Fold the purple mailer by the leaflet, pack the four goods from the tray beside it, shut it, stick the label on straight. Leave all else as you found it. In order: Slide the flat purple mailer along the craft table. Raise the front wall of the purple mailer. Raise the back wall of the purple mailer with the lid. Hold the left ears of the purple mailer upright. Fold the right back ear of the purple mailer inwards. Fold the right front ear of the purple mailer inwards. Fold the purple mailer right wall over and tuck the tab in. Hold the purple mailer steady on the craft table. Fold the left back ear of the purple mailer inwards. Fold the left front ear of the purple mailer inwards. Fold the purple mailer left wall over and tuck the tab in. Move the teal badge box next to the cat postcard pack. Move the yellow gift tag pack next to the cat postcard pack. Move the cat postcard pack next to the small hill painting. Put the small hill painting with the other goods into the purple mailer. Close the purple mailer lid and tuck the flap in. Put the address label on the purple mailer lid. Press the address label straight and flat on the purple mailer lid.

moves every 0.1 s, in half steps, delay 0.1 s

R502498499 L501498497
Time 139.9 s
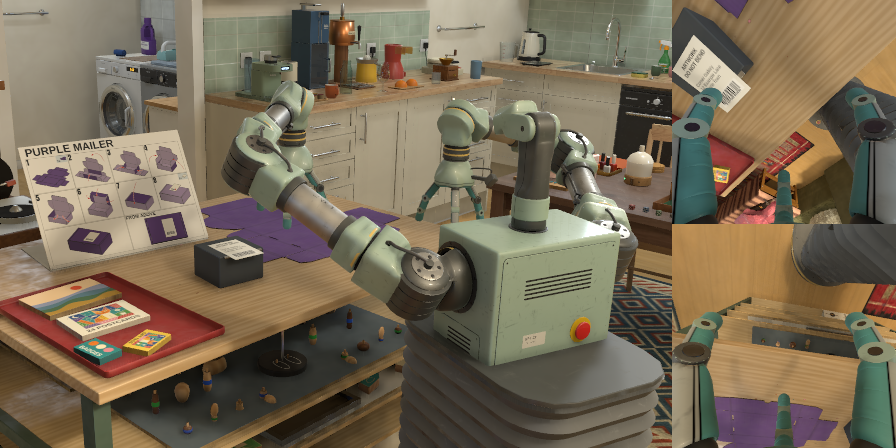C517 R575639703500600500412500453142t500418647i571541647m429541647e642599713 L484627676500600500588500547142t500582647i571459647m429459647e471585608

R502494499 L502494499
R501486497e498490501 L502486499e503490505
R501474497e498478501 L504474498e503478505
R503460496e498464501 L503460496e501464506
R503450496e498454501 L503448496e503454505
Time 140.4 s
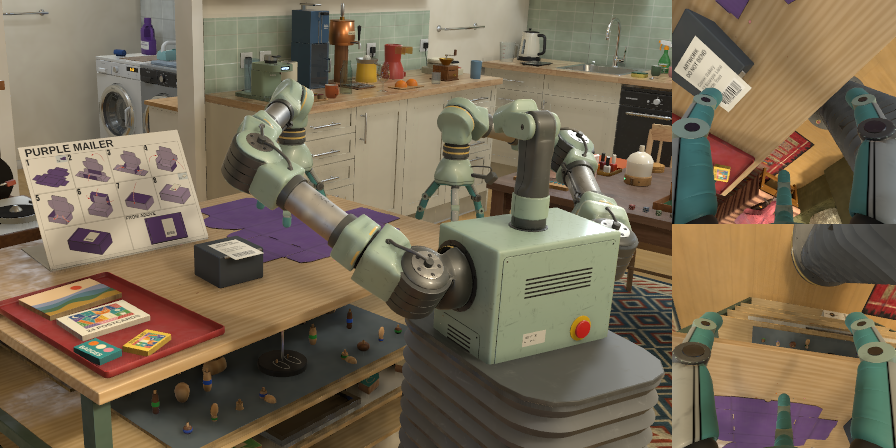C517 R575636703500600500412500453142t500418647i571541647m429541647e642595713 L484625676500600500588500547142t500582647i571459647m429459647e471581608

R503438496e497444499 L501436497e505446506
R502436499e497444499 L502436499e505444506
R502440499e497446499 L502440499e503446507
R502444499e498448501 L502444499e503448505
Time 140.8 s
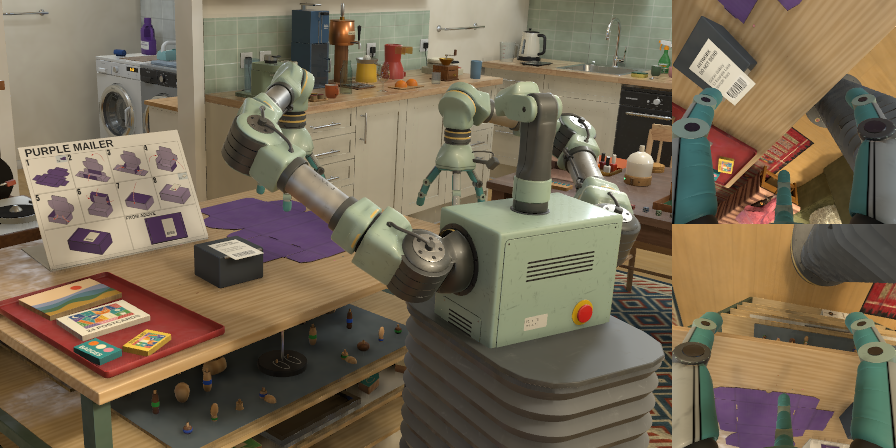C517 R575628703500600500411500453142t500418647i571541647m429541647e642588713 L484616676500600500588500547142t500582647i571459647m429459647e471574608

R502446499e498448501 L501446497e503448505
R501444497e498448501 L501444497e503448505
R501446497e498450501 L503446496e501450506
R501444497e498448501 L503444496e501450506
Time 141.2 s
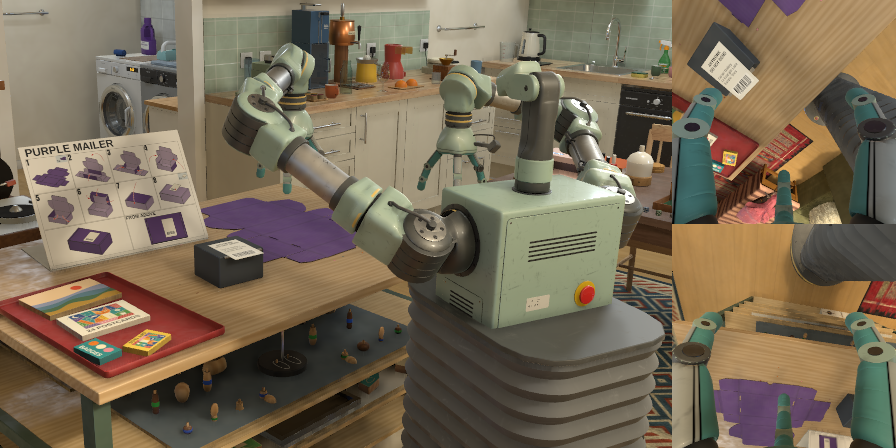C517 R575619703500600500412500453142t500418647i571541647m429541647e642579713 L484607676500600500588500547142t500582647i571459647m429459647e472565608

R502444499e498448501 L504444498e501448506
R502444499e498446501 L502442499e501446506
R502440499e498444501 L502440499e503444507
R503444496e498448501 L502444499e501448506
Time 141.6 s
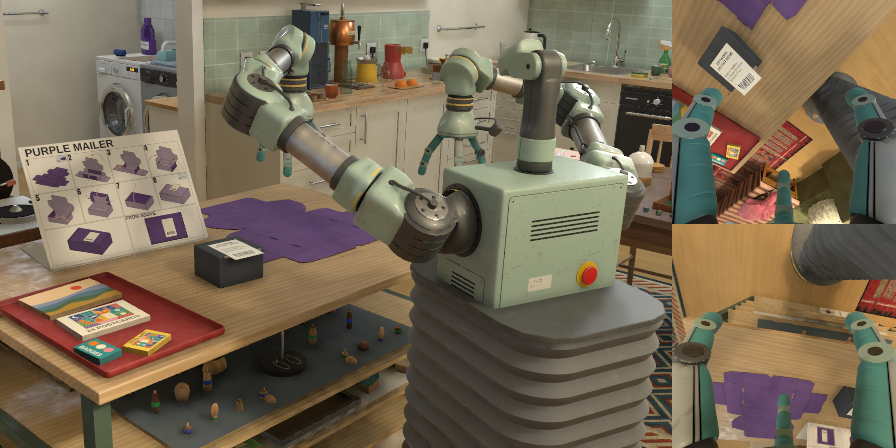C517 R575609703500600500412500453142t500418647i571541647m429541647e642570713 L484598676500600500588500547142t500582647i571459647m429459647e471556608

R503444496e498448501 L503444496e501448506
R503444496e498448501 L503444496e501448506
R502444499e498446501 L501444497e503446505
R502444499e498448501 L502444499e503446507
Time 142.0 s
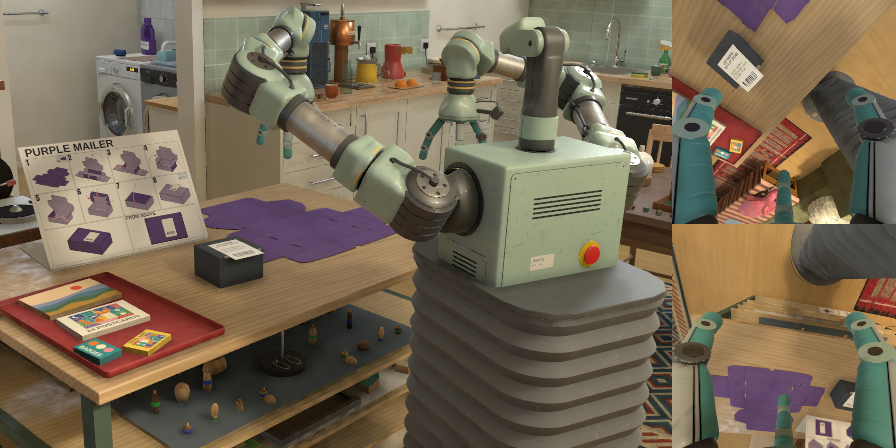C517 R575599703500600500412500453142t500418647i571541647m429541647e642558713 L484588676500600500588500547142t500582647i571459647m429459647e471545608

R502446499e496448502 L502446499e502448508
R501452497e497454504 L504452498e499452507
R501462497e497464504 L503462496e496462506
Re497478504
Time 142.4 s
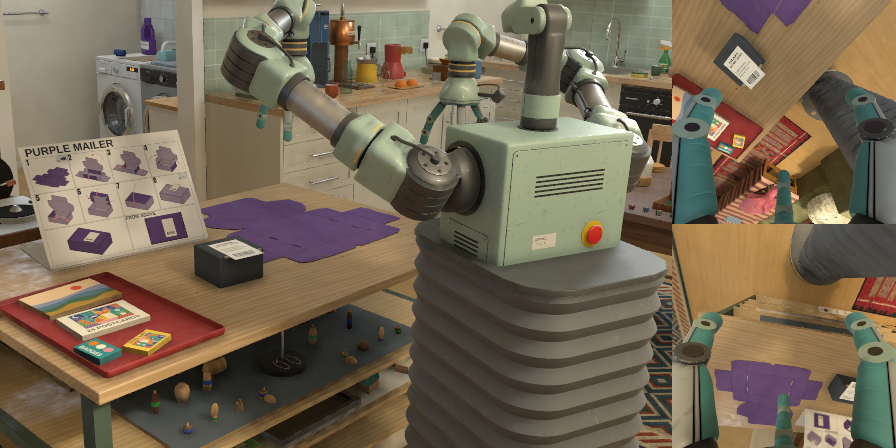C517 R575591703500600500412500453142t500418647i571541647m429541647e642552713 L484580676500600500588500547142t500582647i571459647m429459647e471538608

L501488497
hold
hold
hold
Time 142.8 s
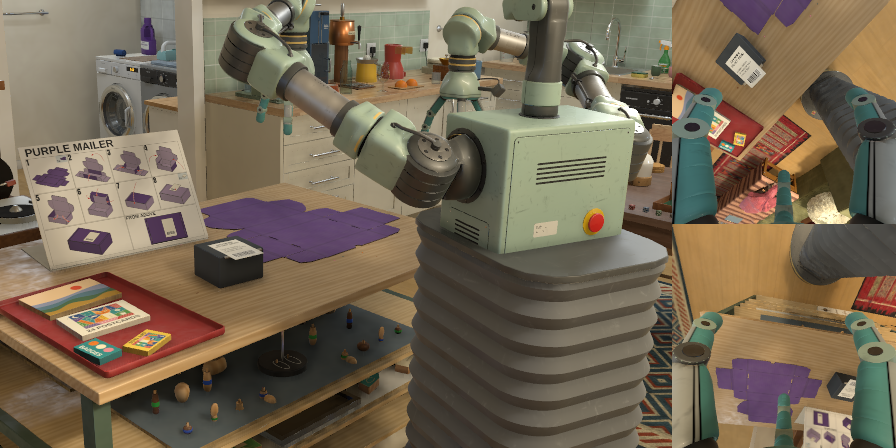C517 R575589703500600500412500453142t500418647i571541647m429541647e642549713 L484578676500600500588500547142t500582647i571459647m429459647e471535608

R503494496
hold
B500499501
B502495508
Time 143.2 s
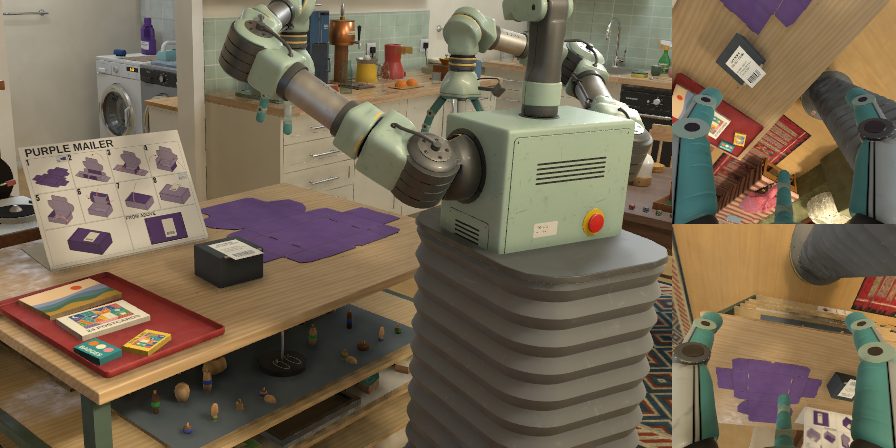C517 R575589703500600500412500453142t500418647i571541647m429541647e642549713 L484577676500600500588500547142t500582647i571459647m429459647e471535608

B506487520
B511479533
R508500507 B514471544
B518465554
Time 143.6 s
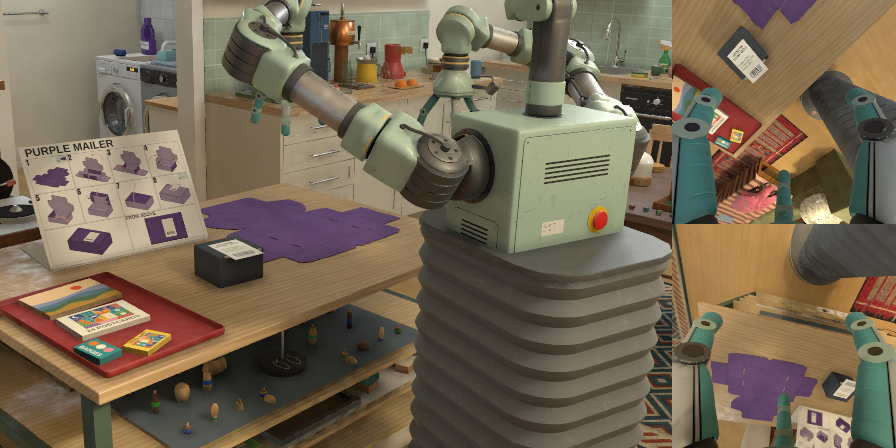C517 R570589707500600500416500446142t500418647i571541647m429541647e636549724 L482577672500600500584500555142t500582647i571459647m429459647e475535605

B521459563
B523455570
B525453575
B526451577
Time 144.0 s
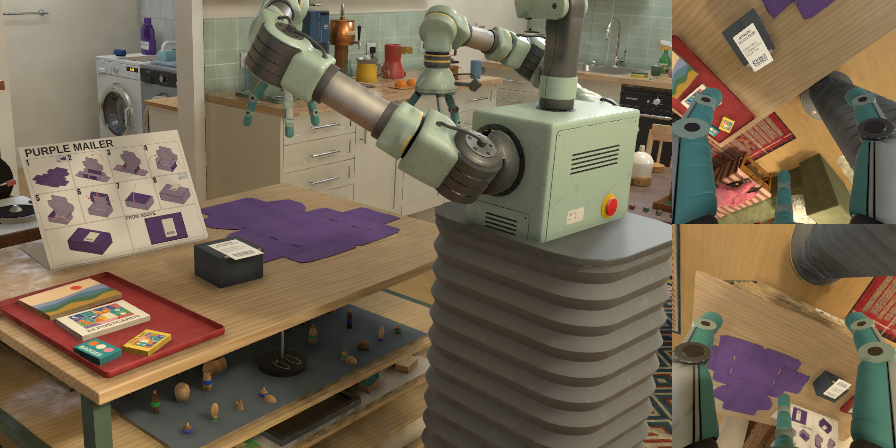C517 R561589717500600500427500432142t500418647i571541647m429541647e625549741 L480577667500600500573500568142t500582647i571459647m429459647e483535599

B526451578
B525452576
B524455572
B522458565
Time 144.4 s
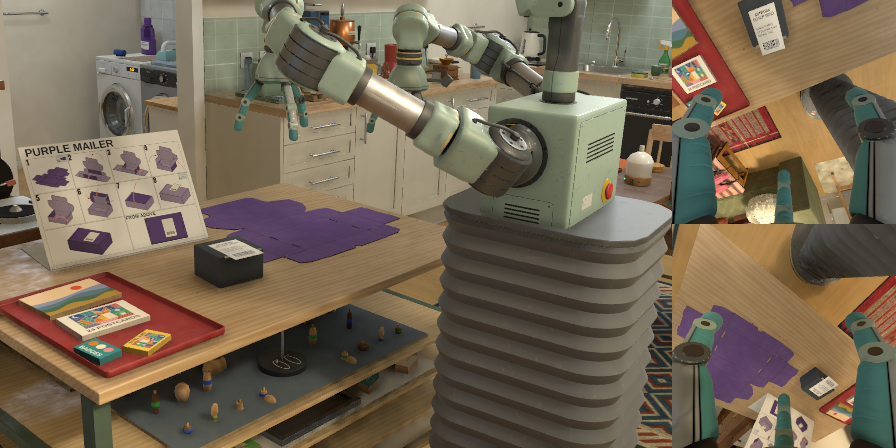C517 R546589725500600500444500417142t500418647i571541647m429541647e602549763 L478577658500600500555500583142t500582647i571459647m429459647e497535593

B519463557
B515469548
B512476538
B508484525
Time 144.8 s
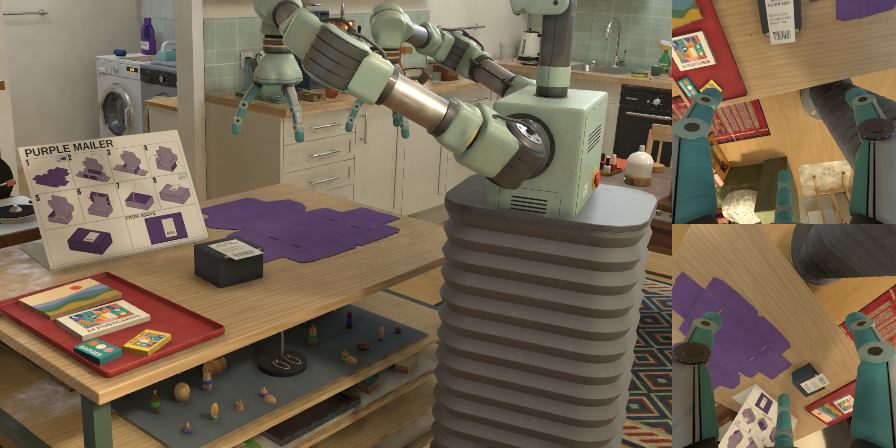C517 R534589730500600500459500409142t500418647i571541647m429541647e582549777 L478577653500600500541500591142t500582647i571459647m429459647e508535590

B504492512
hold
L504498494
hold
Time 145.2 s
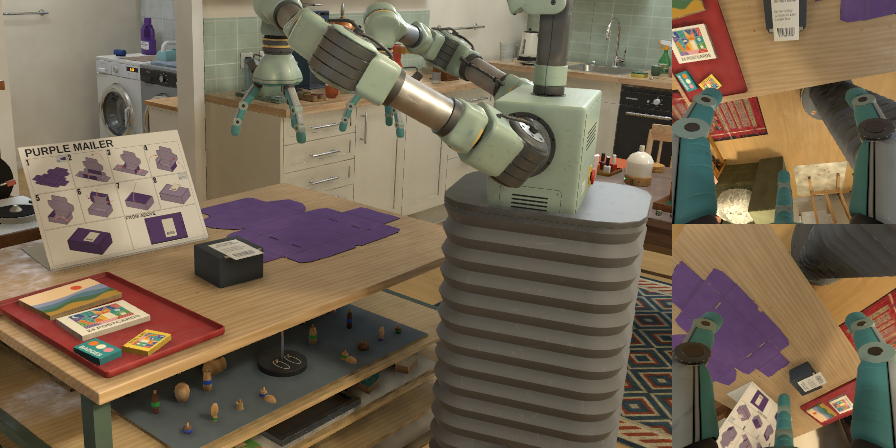C517 R531589730500600500462500408142t500418647i571541647m429541647e576549780 L479577651500600500538500592142t500582647i571459647m429459647e512535590

hold
hold
hold
hold
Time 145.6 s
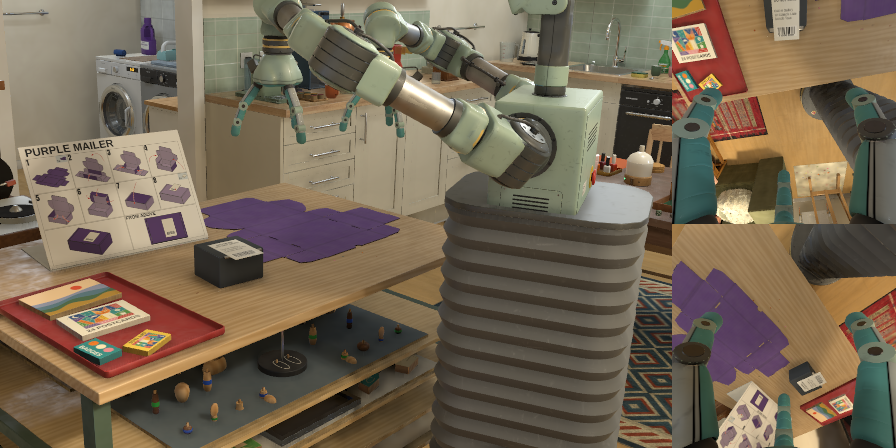C517 R531589730500600500462500408142t500418647i571541647m429541647e576549780 L478577651500600500538500592142t500582647i571459647m429459647e511535590

hold
hold
Lt500501500
Lt500506497i505497497m495497497
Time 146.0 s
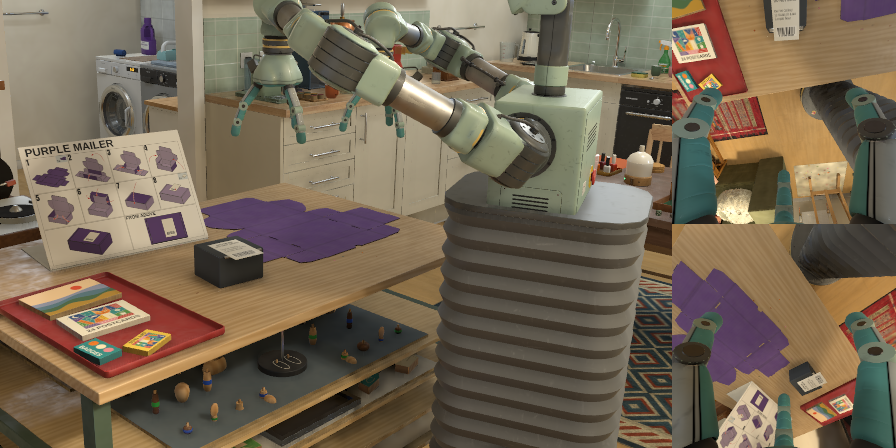C517 R531589729500600500462500408142t500418647i571541647m429541647e576549780 L479577650500600500538500592142t500582647i571459647m429459647e511535590

L503498501t500515490i514492491m486492491
Lt500522484i521488485m479488485
Lt500521484i519489485m481489485
hold
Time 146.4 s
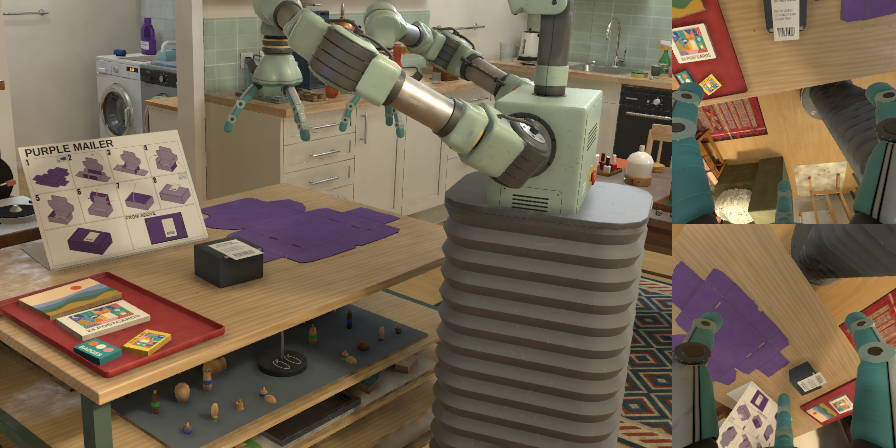C517 R531589730500600500462500408142t500418647i571541647m429541647e576549780 L478577651500600500538500592142t500604632i590448634m410448634e511535590

Lt500505495
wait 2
Rt500499500
Rt500494497i506503497m494503497
Rt500484490i514508491m486508491
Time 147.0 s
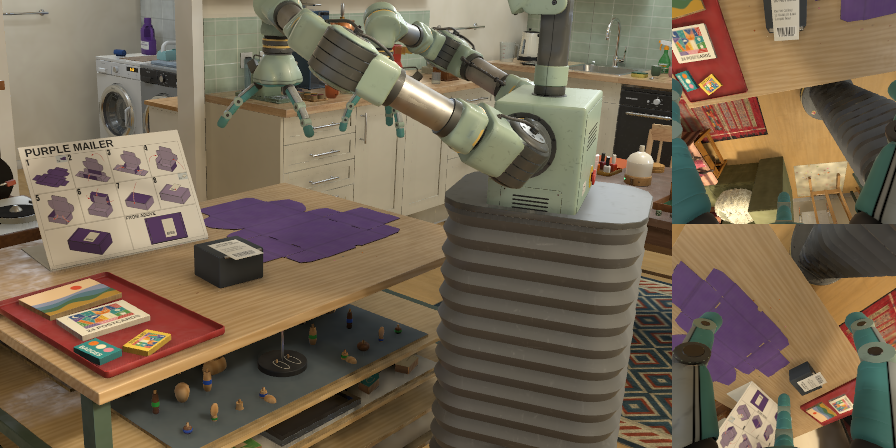C517 R531589730500600500462500408142t500416646i572541646m428541646e576549780 L478578651500600500538500592142t500609627i594446630m406446630e511535590

Rt500478484i521512485m479512485
Rt500480484i519511485m481511485
hold
hold
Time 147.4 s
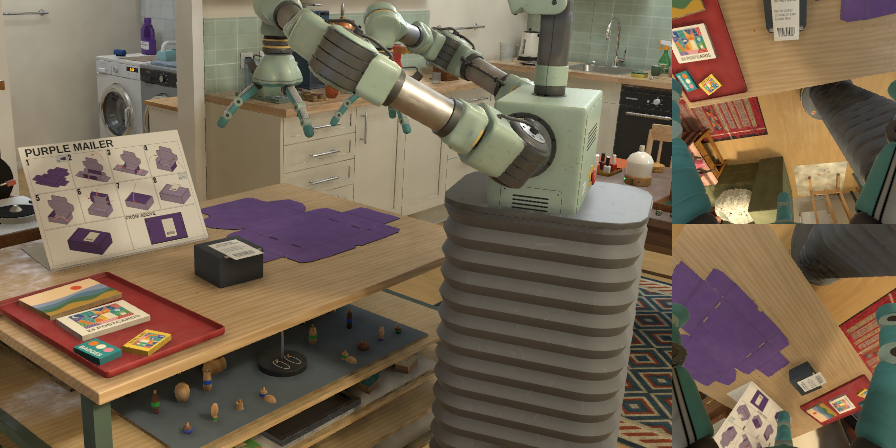C517 R531589729500600500462500408142t500394630i592553632m408553632e576549780 L478577651500600500538500592142t500609627i594446630m406446630e511535590

hold
hold
R498524534498492501500i499500501m501500501
R495548569497484504500t500506504i492495507m508495507
R491568599495478504500t500503502i497498502m503498502
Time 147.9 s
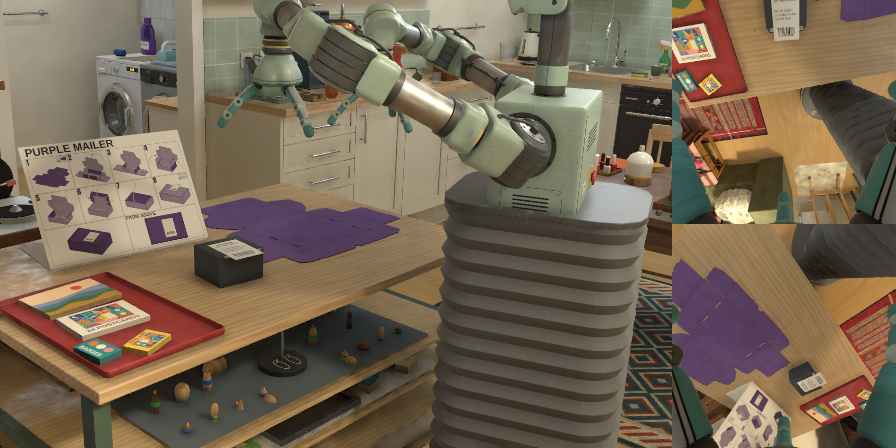C517 R531592734500600499465499406142t500392628i593554631m407554631e579551783 L478578650500600500538500592142t500609627i594446630m406446630e511535590

R491574608496476506500t500507505i491495507m509495507
R492574610496476506500t500517510i478487513m522487513
R493574607498476505500t500499500i502501498m498501498
R492574605498476505500
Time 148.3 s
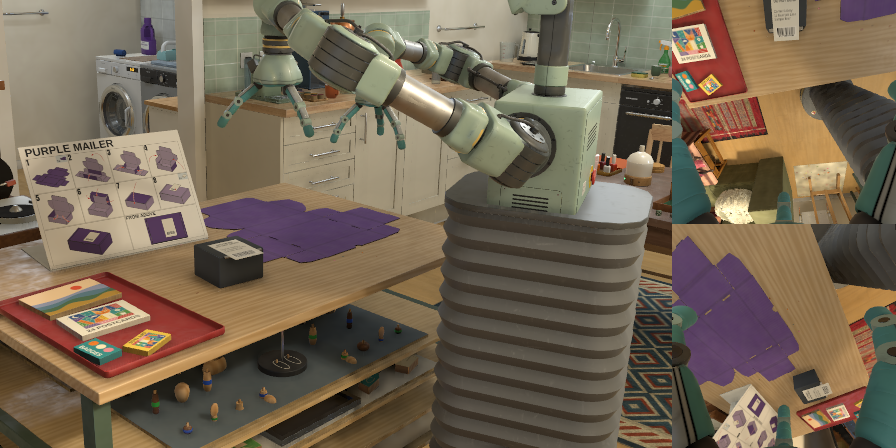C517 R529603750497600496477496403142t500405636i579545641m421545641e586558790 L479577651500600500538500592142t500609627i594446630m406446630e511535590

R491574604498476505500
R489574604498476505500
R489574604498476505500
R490574606498476505500i501501499m499501499
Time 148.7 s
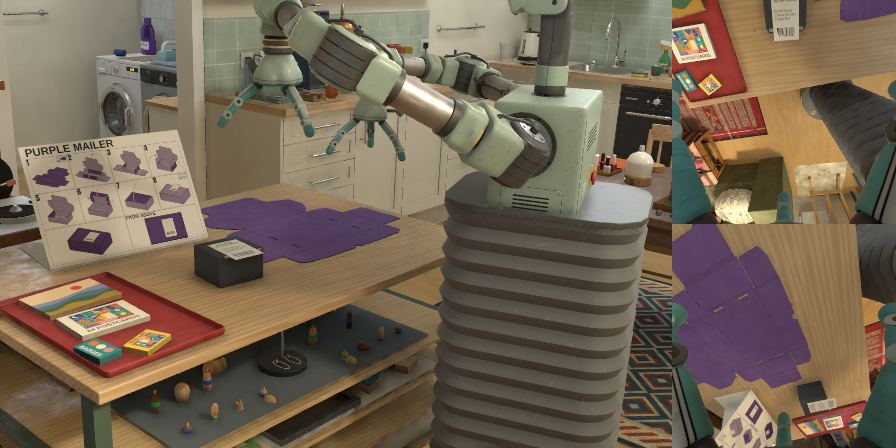C517 R526618769495600494493494400142t500395630i591552632m409552632e595567796 L479577651500600500538500592142t500609627i594446630m406446630e511535590

R490576606497476508500
R490574606497476508500
R491574604499476507500
R490576602499476507500
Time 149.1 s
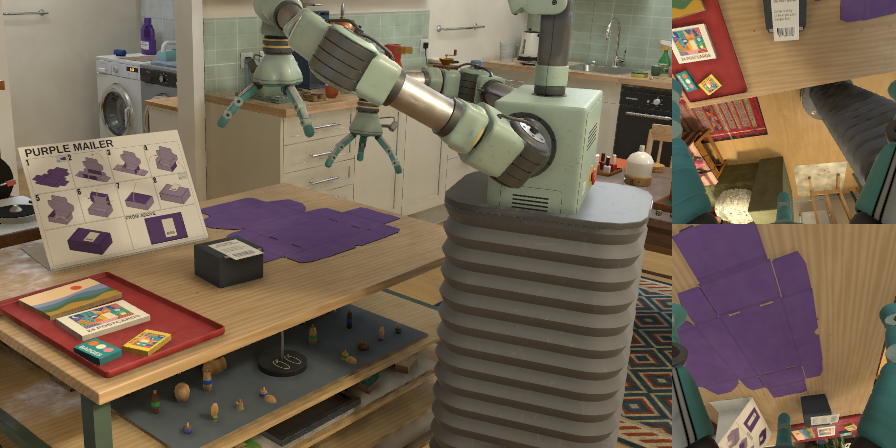C517 R524629785493599491506491401142t500395630i591553632m409553632e599573798 L479577651500600500538500592142t500609627i594446630m406446630e511535590

R491578599499476507500
R490586591499476507500
R489594580500476509500
R490606553500476509500
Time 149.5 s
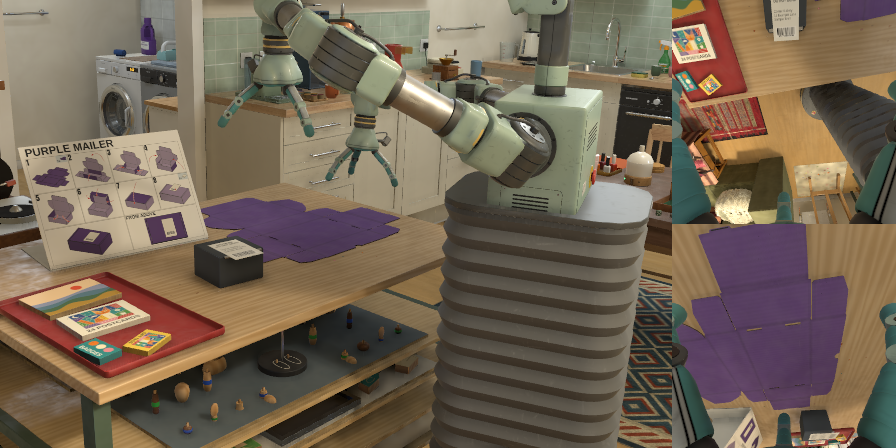C517 R522645803491599488522490403142t500395630i591553632m409553632e597581797 L479577651500600500538500592142t500609627i594446630m406446630e511535590

R492610526502478508500
R496582506501484506500
hold
hold
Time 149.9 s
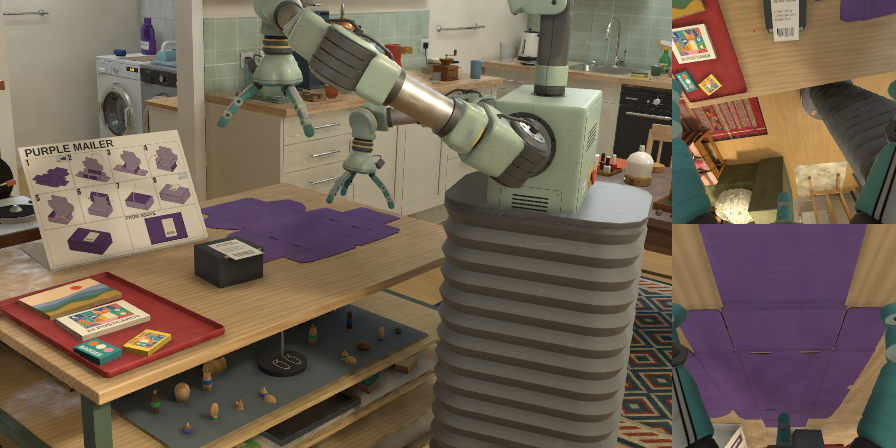C517 R520660807489598487532491406142t500395630i591553632m409553632e595589796 L478577651500600500538500592142t500609627i594446630m406446630e511535590

hold
hold
hold
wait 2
R504494494
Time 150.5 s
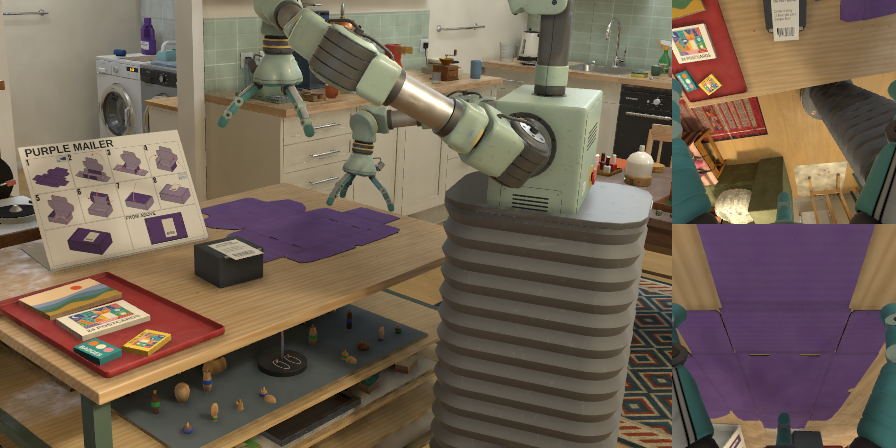C517 R520661807488598487532491406142t500395630i591553632m409553632e595590796 L479577651500600500538500592142t500609627i594446630m406446630e511535590

hold
hold
hold
hold
R500516496
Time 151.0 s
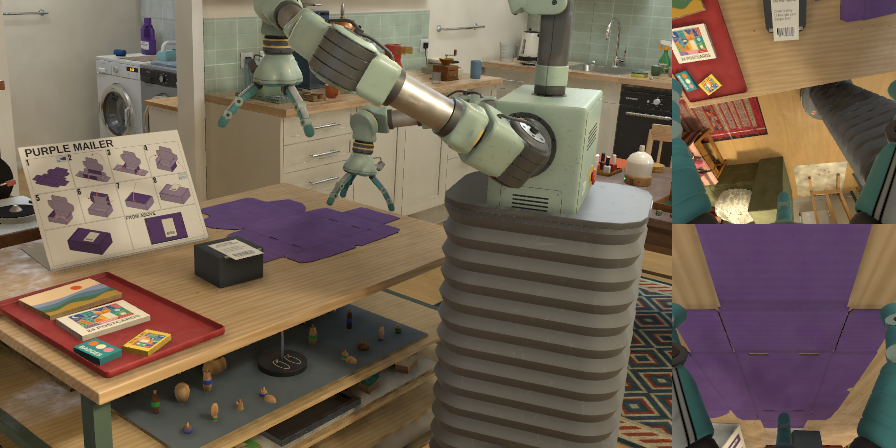C517 R521660807488598487532491406142t500395630i591553632m409553632e595589796 L479577651500600500538500592142t500609627i594446630m406446630e511535590

R499536494
R499550494
R500548496
R503544496
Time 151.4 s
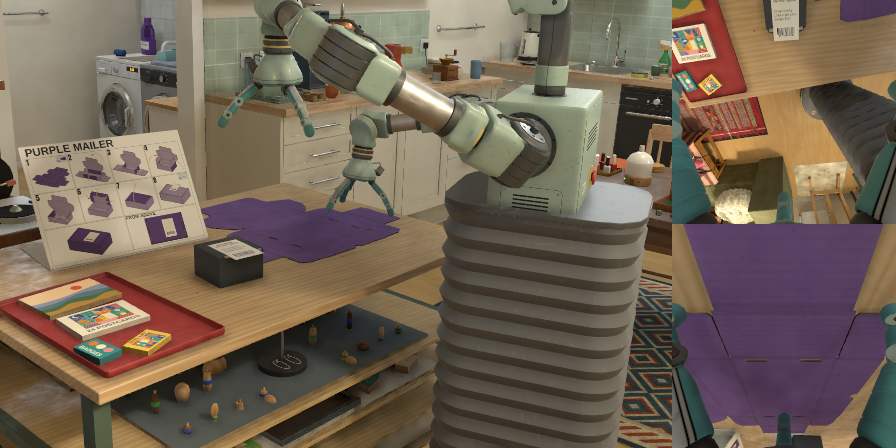C517 R520665806488598487532491406142t500395630i591553632m409553632e594592795 L479577651500600500538500592142t500609627i594446630m406446630e511535590

R503536496
R503524496
hold
hold
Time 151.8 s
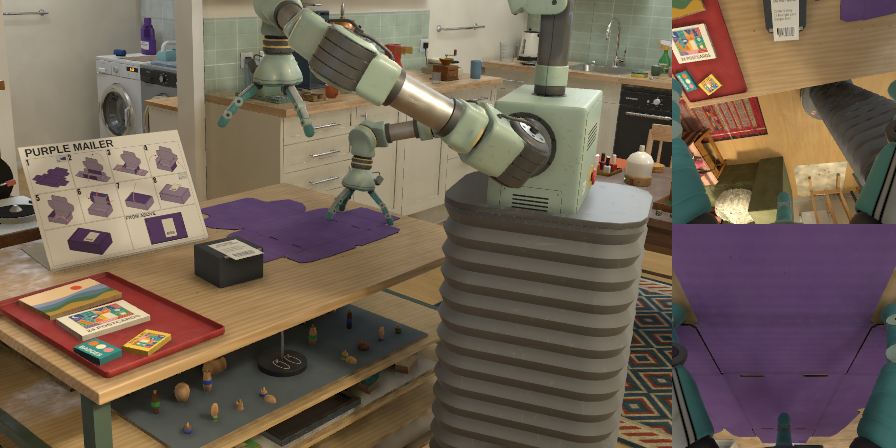C517 R520671806489598487532491406142t500394630i592553631m409553632e593595794 L479577651500600500538500592142t500609627i594446630m406446630e511535590

Rt500502501
hold
Ri496498503m503498502
Rt500505503i492495506m508495506
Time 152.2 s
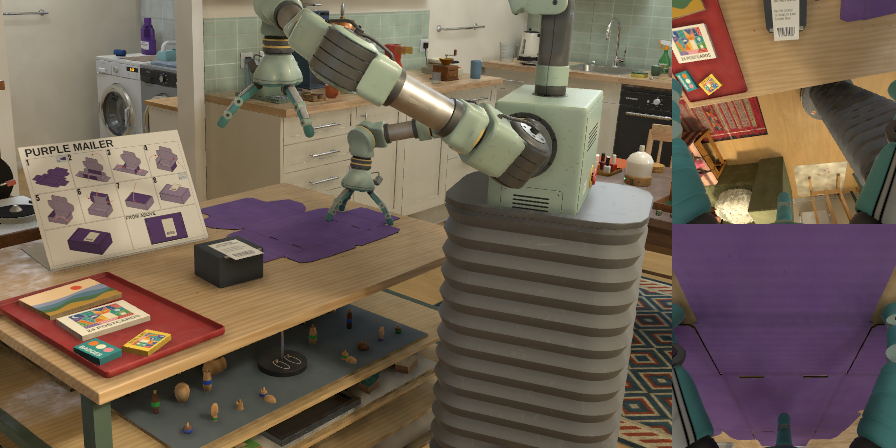C517 R520671806490599488532491406142t500394629i592553631m409553632e592595793 L479577651500600500538500592142t500609627i594446630m406446630e511535590

Rt500507505i490494508m510494507
R504502498i490494507
R506494499t500507505m505497503
R523488498
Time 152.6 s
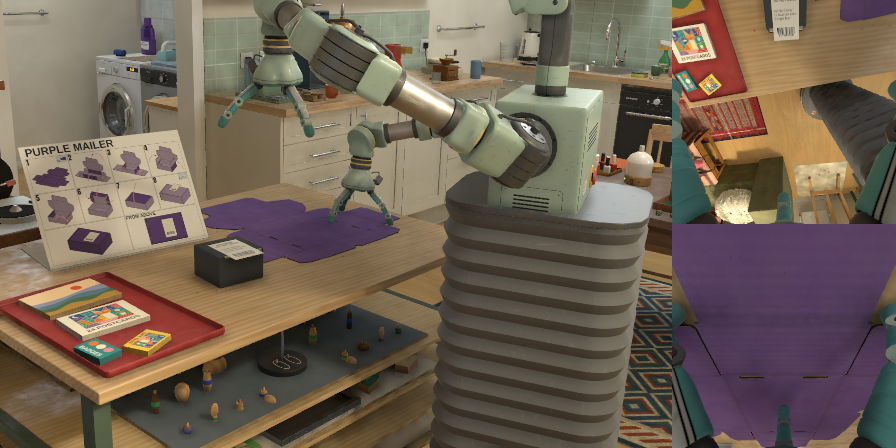C517 R520671806490599488532492406142t500395630i591553632m418547638e592595793 L479577651500600500538500592142t500609627i594446630m406446630e511535590

R555490494t500506504i491494506
R582494490t500504503i493495505m502499501
R602498487t500503503i495496503
R608500485499498503500t500503503m502499501
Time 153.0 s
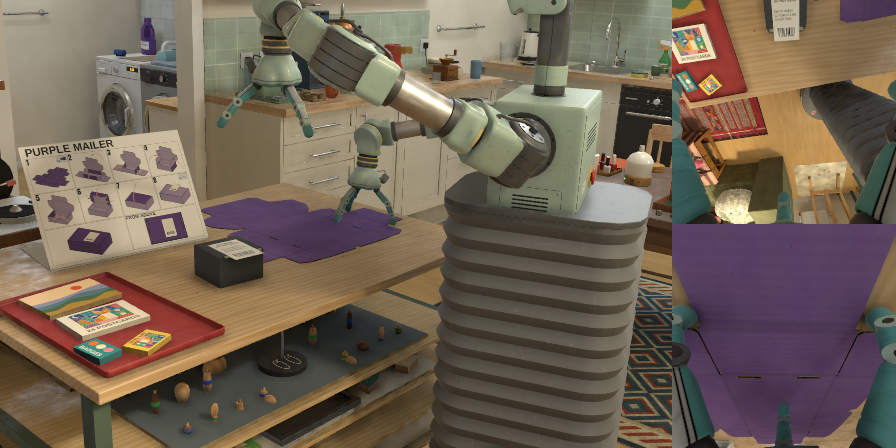C517 R526670806489599487532491406142t500401634i582548637m420546640e600594797 L478578651501600500538500592142t500609627i594446630m406446630e511535590

R595502486t500504502i497497502m502499501
R562504491t500504503i497497503m502499502
Rt500503502m502499501
Ri498498502
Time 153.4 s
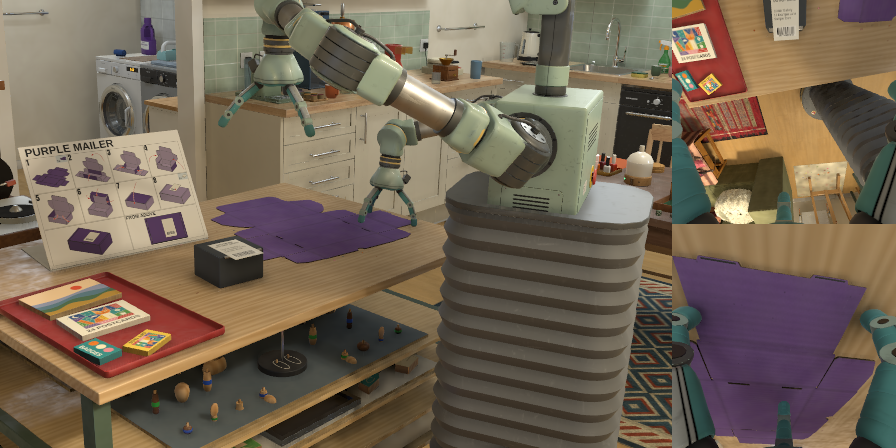C517 R541669804489599487533492406142t500404637i578546640m423545641e616592801 L479577651500600500538500592142t500609627i594446630m406446630e511535590

Rt500503502i498498502m502499501
hold
Rt500504502i497497502m502499501
R502498499500500500500t500504502m501499501
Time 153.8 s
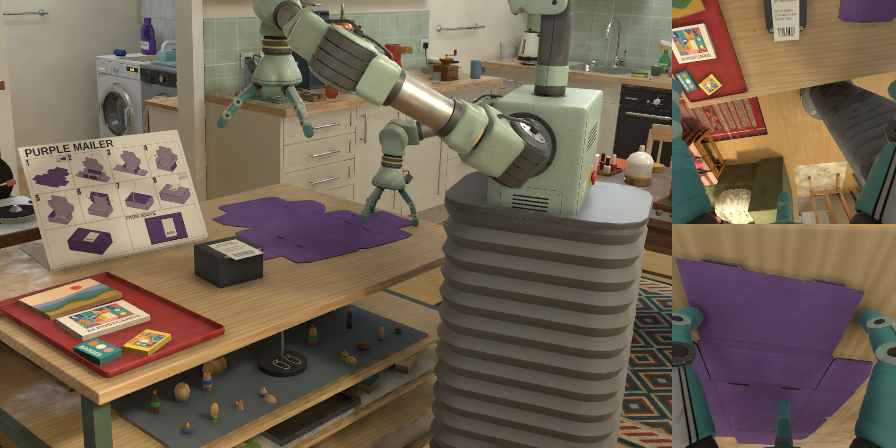C517 R541669804489599487533492406142t500404637i578546640m424544642e616592801 L478578651500600500538500592142t500609627i594446630m406446630e511535590

R502498499
hold
hold
hold
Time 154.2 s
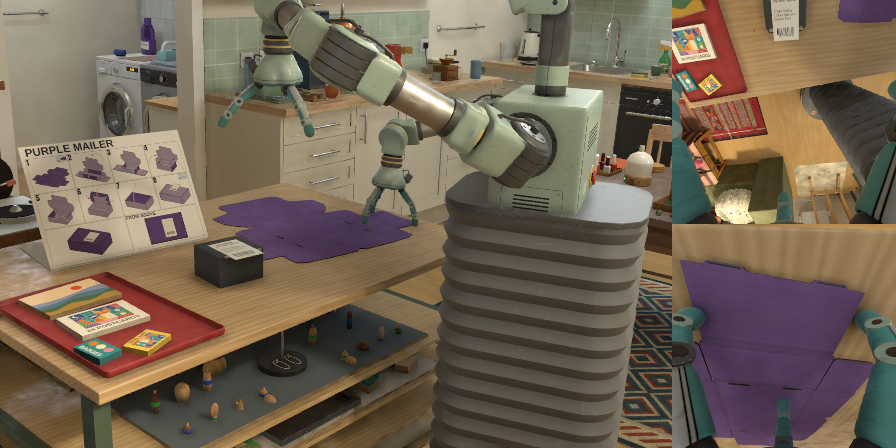C517 R541669804490599488533492406142t500406638i577545641m425543643e616592801 L479577651500600500538500592142t500609627i594446630m406446630e511535590

R483470488502492499500t500498499i501500501m502499503
R460448477505484497500i498498503m505497503
R425446462510478498500t500506504i495497503m514492507
R402468451511476495500t500518508i479488507m530483508
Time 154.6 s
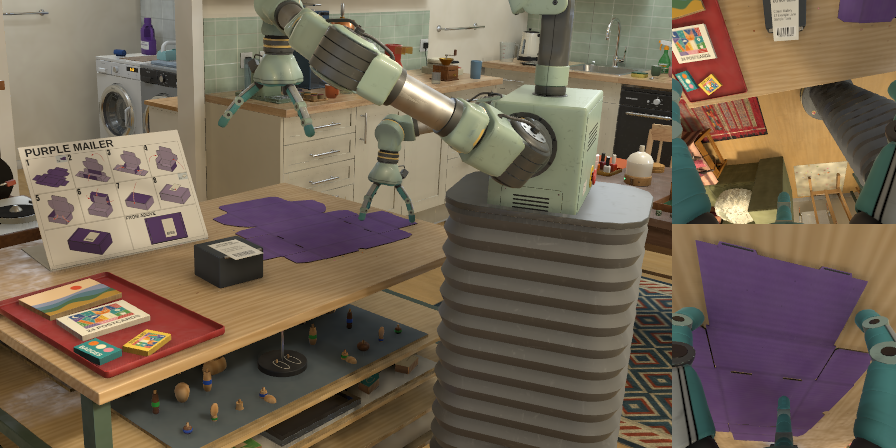C517 R538664802491599489538493408142t500405638i576544643m428541645e613591801 L479577651500600500538500592142t500609627i594446630m406446630e511535590

R385490443511476495500t500502502i500500501m497502499
R380502441511476495500t500501502i503501500
R380506441511476495500t500499501
R380508441511476495500i498499502m497502499
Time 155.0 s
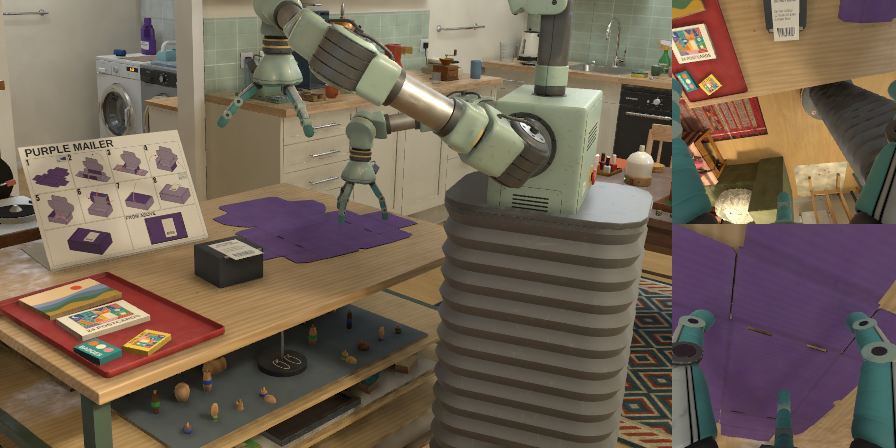C517 R519663794495600494550497414142t500412643i572541646m432539647e594590795 L478578651500600500538500592142t500609627i594446630m406446630e511535590

R382508441511474495500t500503502i500501500m498502499
R387508442509476496500
R421514458507484497500i501501499m498501499
R459520475
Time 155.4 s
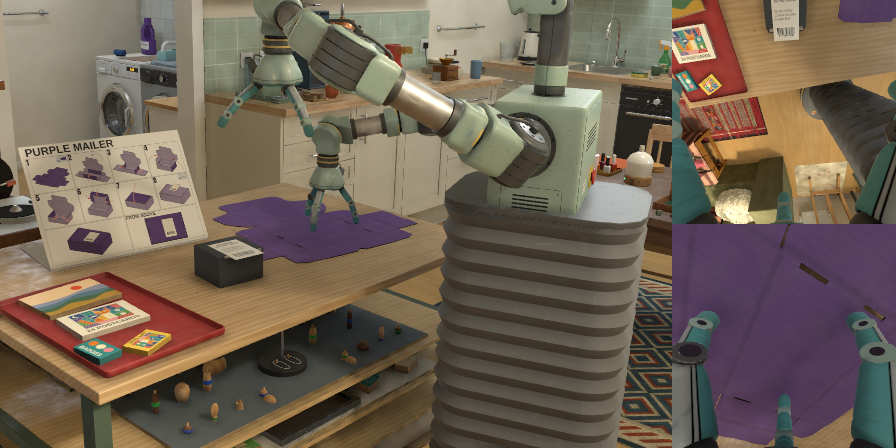C517 R499665784499600498562499422142t500416645i572542646m429542646e571591781 L479577651500600500538500592142t500609627i594446630m406446630e511535590

R489524492
R506524499501498502500
R531516496
R560508492500496500500t500501500
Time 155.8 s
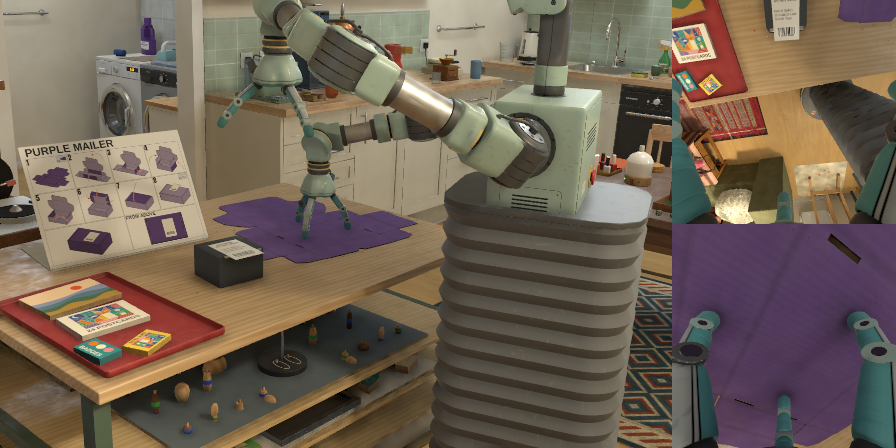C517 R496669782500600500564500423142t500416646i572542646m428542646e565593774 L479577650500600500538500592142t500609627i594446630m406446630e511535590

R583506490500496500500
R594506489500494500500
R596506488
R598506487498496501500t500501501
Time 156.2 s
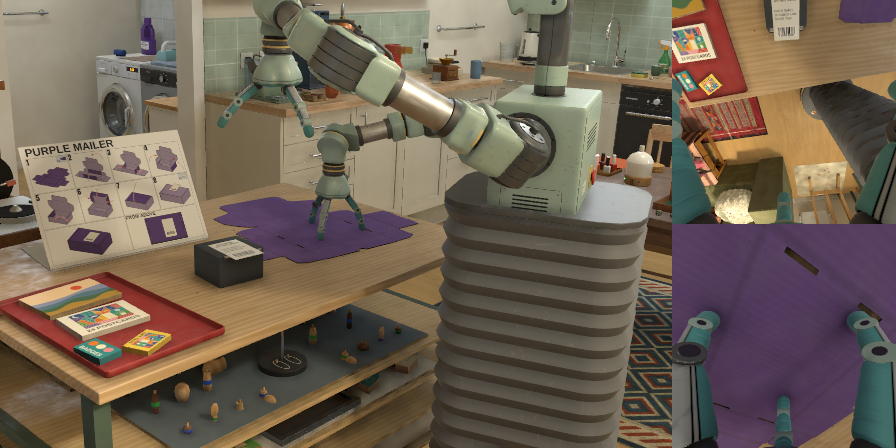C517 R509669781500600501566501425142t500416645i572541646m426541645e578592786 L479577650500600500538500592142t500609627i594446630m406446630e511535590

R596506488498496501500m502501501
R596506488498494501500
R598506487t500502501i500501501
R597508486498494501500m503500502
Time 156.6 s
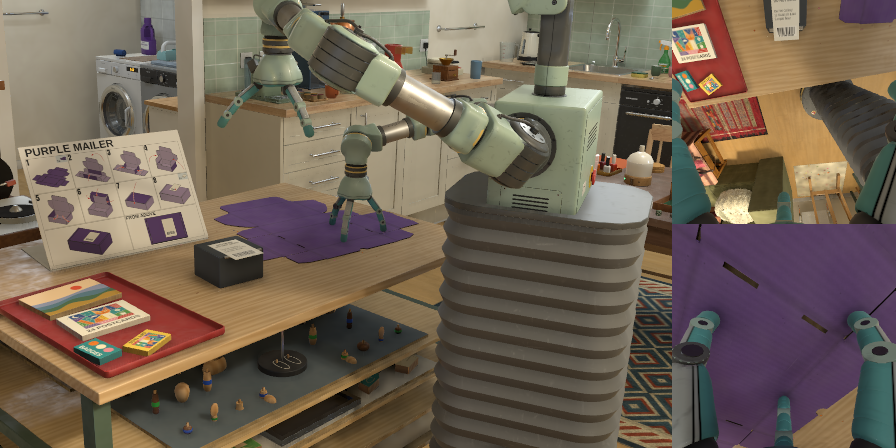C517 R522669779499600500568501427142t500416646i573541645m426542645e588591792 L479577651500600500538500592142t500609627i594446630m406446630e511535590

R597508486
R597508486497496499500
R598508487499496498500t500501500m503499501
R598508487500494500500
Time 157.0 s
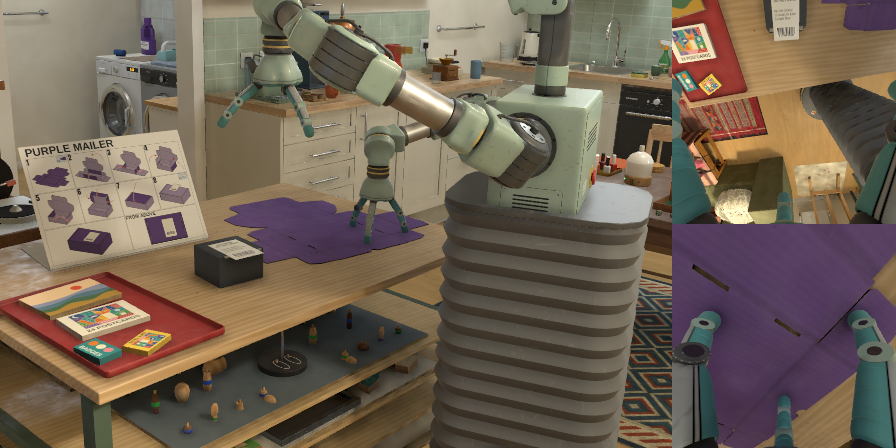C517 R538669777500600500571500429142t500416646i573541646m427542646e603590799 L479577650500600500538500592142t500609627i594446630m406446630e511535590

R598508487500494500500i499501500m504499501
R598508487498494501500
R598510487i499502499
R598510487498496501500m503500500
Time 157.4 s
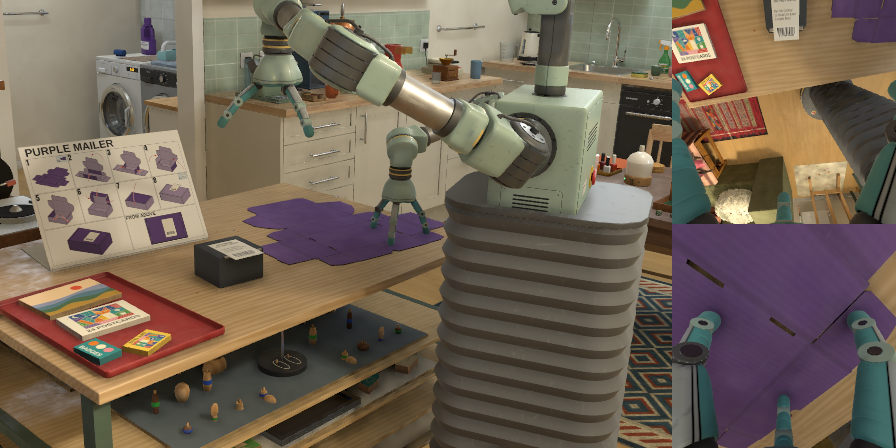C517 R553669775499600500573500432142t500417646i573541646m428541646e616590802 L479577651500600500538500592142t500609627i594446630m406446630e511535590

R597508486500494500500m503501500
R595508486
R591508486500496500500
R583508488498496501500
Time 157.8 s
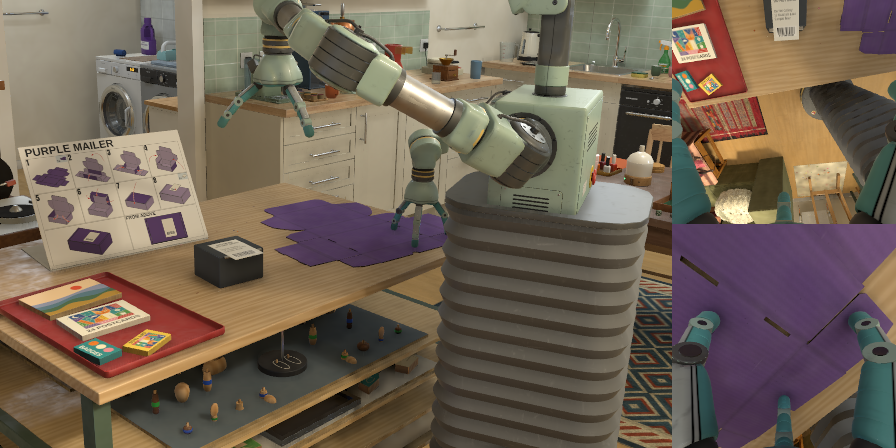C517 R567669773499600500575501434142t500416645i573543645m428542645e628589803 L479577651500600500538500592142t500609627i594446630m406446630e511535590

R575508489498496501500
R566508491t500502501i498500501m503500502
R560508492500498500500
R554508492500498500500t500503501
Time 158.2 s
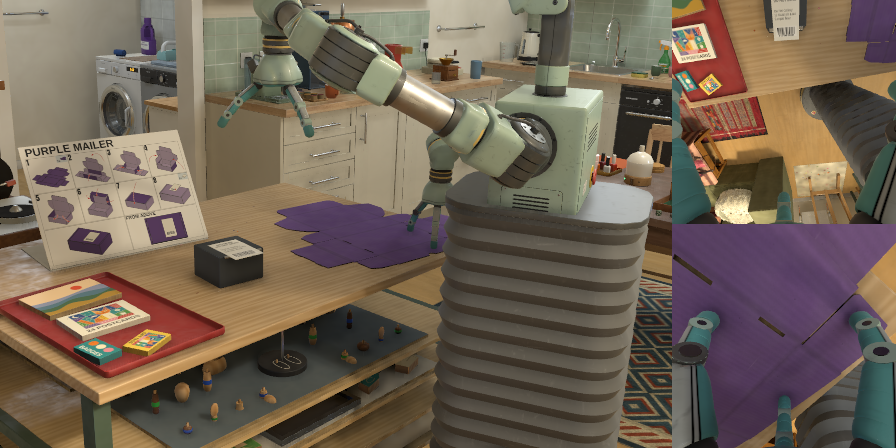C517 R576669772499600500576501435142t500416645i573543645m428542645e635588803 L479577651500600500538500592142t500609627i594446630m406446630e511535590

R540508495i498499502
hold
hold
R510510498498500501500
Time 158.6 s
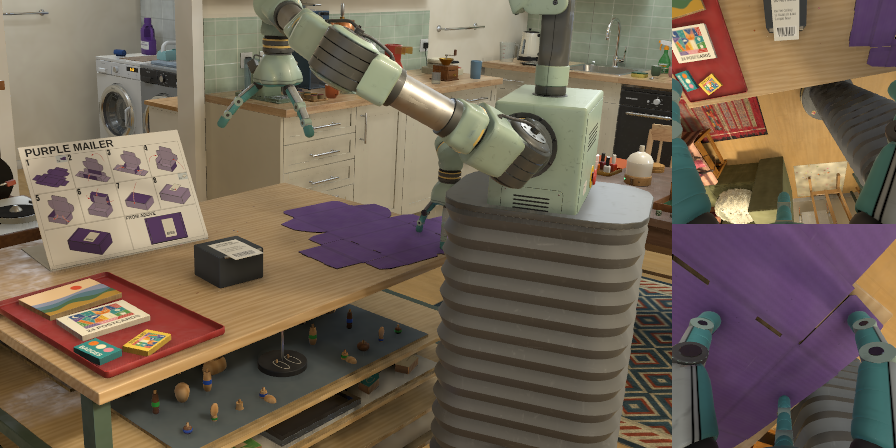C517 R581669771500600500577501436142t500417646i572542646m427542646e640587803 L479577650500600500538500592142t500609627i594446630m406446630e511535590

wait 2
Ri498500500m504499501
R510494502497510504500t500494496i505504496m497503497
R510466507494528505500t500483487i514509487m487509489
R506452528491546509500t500472477i524515480m478514482
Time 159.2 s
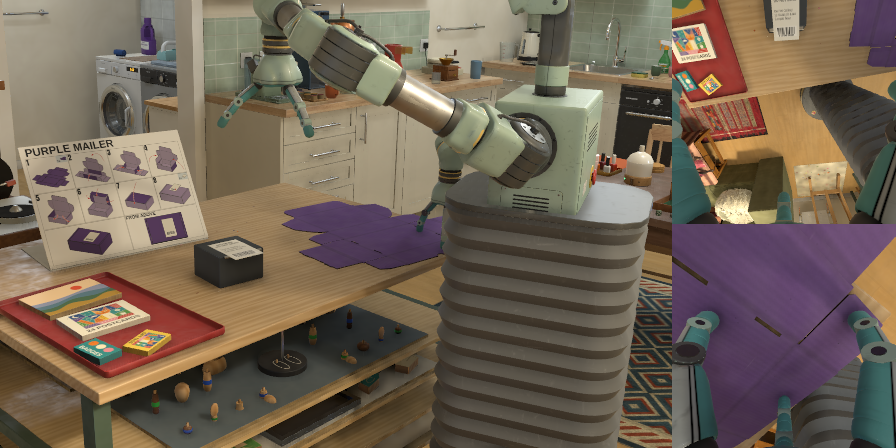C517 R582669771500600499575500434142t500413643i574543644m426543644e641587803 L478578651500600500538500592142t500609627i594446630m406446630e511535590

R503456554490554511500t500482486i518510486m482509487
R500478575487558510500t500494495i508504494m491504493
R499498587486558509500t500499500i503501498m497500498
R497510592486558507500t500501501
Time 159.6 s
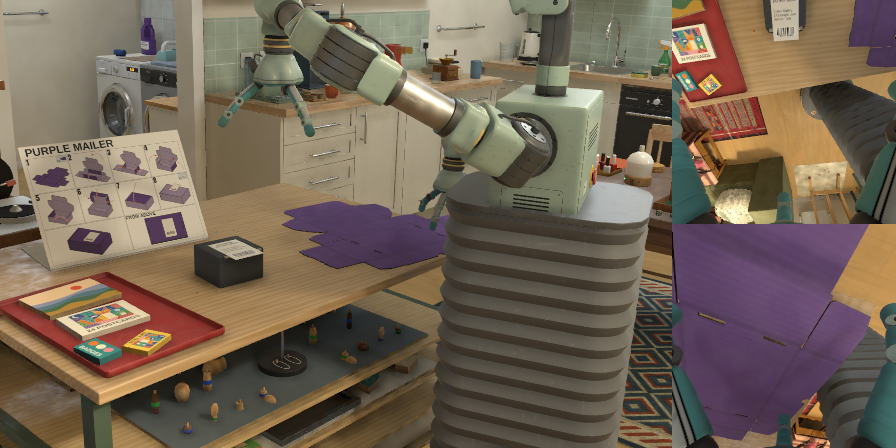C517 R582663780493600494552498414142t500393628i591553632m409553632e650583802 L479577651500600500538500592142t500609627i594446630m406446630e511535590

R498516594486558507500m498501499
R499522578487548506500
R500532547491530504500
R502540519
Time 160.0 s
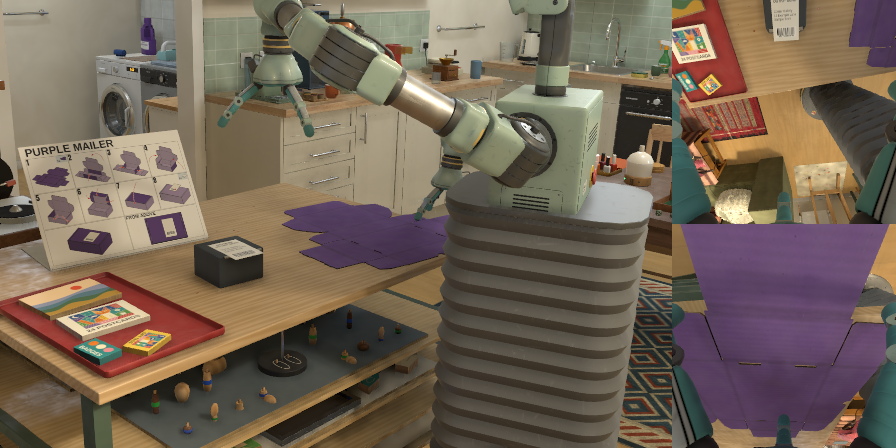C517 R581666795487598488523492403142t500394629i592553631m407554631e655582801 L479577651500600500538500592142t500609627i594446630m406446630e511535590

R501544502
R501536497
R501522497
hold
